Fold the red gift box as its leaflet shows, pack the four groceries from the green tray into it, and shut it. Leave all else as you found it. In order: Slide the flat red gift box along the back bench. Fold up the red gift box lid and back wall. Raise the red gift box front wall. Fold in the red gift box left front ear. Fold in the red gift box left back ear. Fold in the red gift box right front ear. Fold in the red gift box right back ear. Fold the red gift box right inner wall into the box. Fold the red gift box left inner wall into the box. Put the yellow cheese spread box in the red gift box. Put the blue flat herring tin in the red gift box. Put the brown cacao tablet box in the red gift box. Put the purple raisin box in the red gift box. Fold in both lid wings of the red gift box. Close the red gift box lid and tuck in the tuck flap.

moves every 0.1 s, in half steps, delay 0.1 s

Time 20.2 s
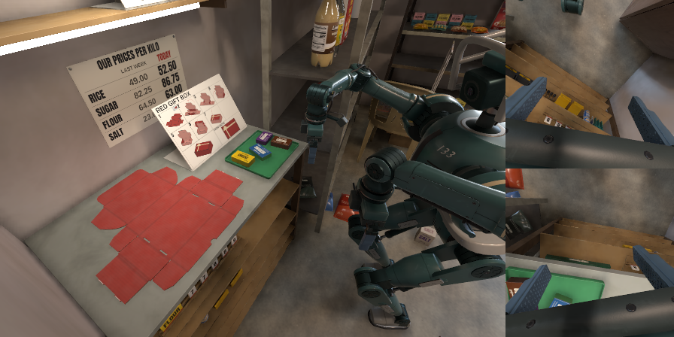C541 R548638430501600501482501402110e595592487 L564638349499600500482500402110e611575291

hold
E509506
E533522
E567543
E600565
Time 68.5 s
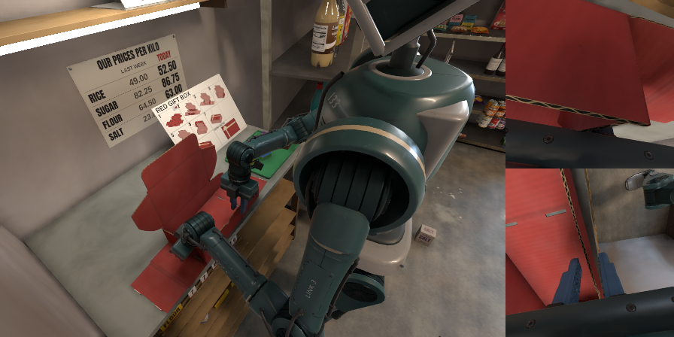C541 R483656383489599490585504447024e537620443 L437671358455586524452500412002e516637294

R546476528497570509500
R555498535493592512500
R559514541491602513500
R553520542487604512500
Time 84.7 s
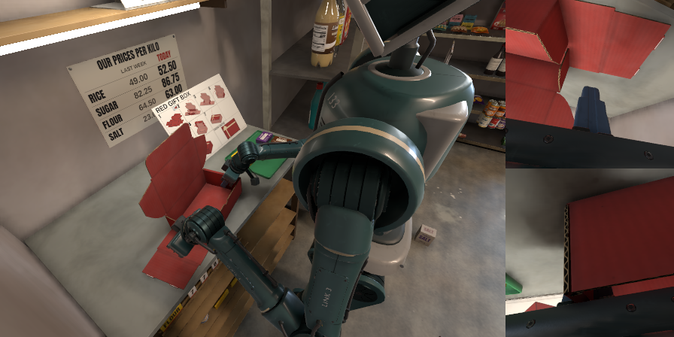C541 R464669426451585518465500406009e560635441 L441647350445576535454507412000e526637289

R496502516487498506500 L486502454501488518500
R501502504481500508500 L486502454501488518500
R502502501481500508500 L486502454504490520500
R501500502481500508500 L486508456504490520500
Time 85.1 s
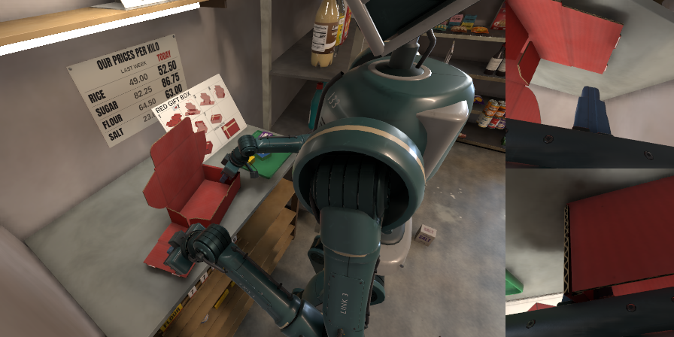C541 R463669431448585511468492406009e563635445 L438647340433567531460503408000e535635284

R501500502481500508500 L487516458505490522500
L490536468505492522500
R500500500496500501500 L495554483507494523500
L501566504507498523500
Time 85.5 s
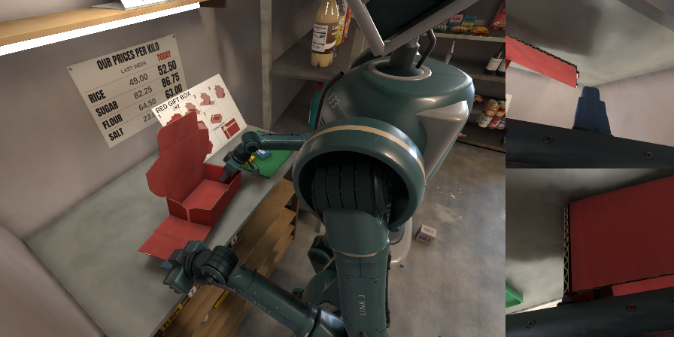C541 R463669432444583501468480407009e566635447 L436651331421555529466500406000e546634283

L508566525508498525500
R500500500 L515550550507500523500
L519526569508500520518
R500500500506500498500 L508478567508500520500
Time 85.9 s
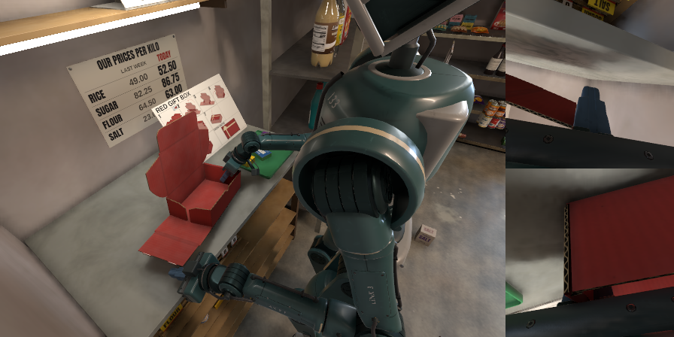C541 R463669432445583501468480407009e566635447 L437664336413540530467500406000e555636293

R499502498515500495500 L496438554506500521540
R499502496519500494500 L498414549505500515540
R498502494521498494500 L506412548505500509538
L508444531e504502520
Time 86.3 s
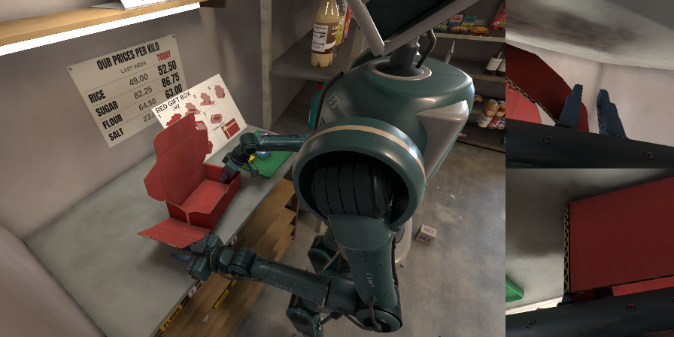C541 R463669431447584508466488407009e564635445 L438654348409526532467500406025e559638305

L502478512e492502488
Le487500471
R500502500504500501500 L501498504500500500516e487500473
R500502500510500499500 L512480532e498502507
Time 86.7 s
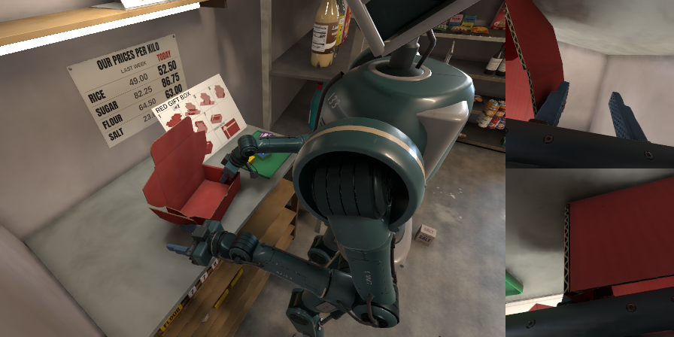C541 R463669431449585512467493406009e562635445 L439647352409524532467500406054e558638305

R499502498515500495500 L520460559
L517462549
L506484521
hold
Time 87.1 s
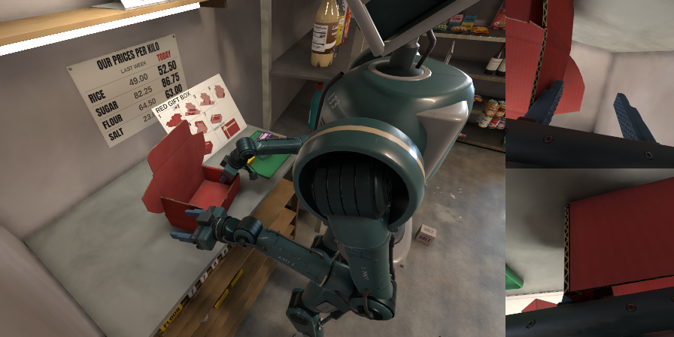C541 R462669431450585517467500405009e560635444 L442641361408524532467500406068e559639310

R500500500504500501500
hold
hold
L500500500
